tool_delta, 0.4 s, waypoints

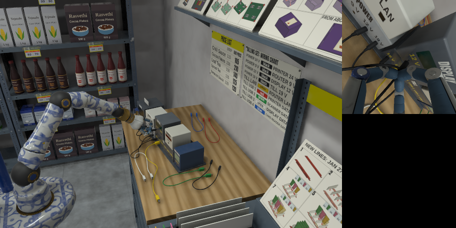R -135 830 1386, 67 68 29, 66 -37 -66, 0, tips 0 -9 133, 4 2 132, -8 5 134. Base. Camera 1790, -1 46 89, 100 2 0

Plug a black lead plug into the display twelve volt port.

R505502505500500500504t500514489i485491486m519489483 B500500500
